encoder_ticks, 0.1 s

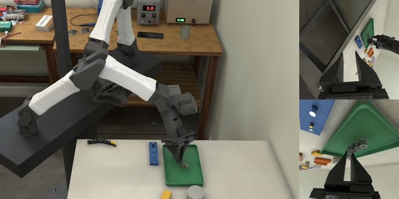R joints 31 51 68 35 120 47, 558 -65 37, 59 -22 -78, 38 92 2, 11. L joints 78 14 123 21 136 -18, 257 8 97, 76 -11 -64, 65 12 75, 30. Camera 972 -911 1000, -43 67 -60, 82 57 5
2403,2625,2819,2446,3410,2582,11,2936,2202,3443,2289,3597,1846,30

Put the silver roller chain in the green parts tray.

2403,2631,2820,2440,3412,2585,1,2936,2202,3443,2289,3597,1846,30
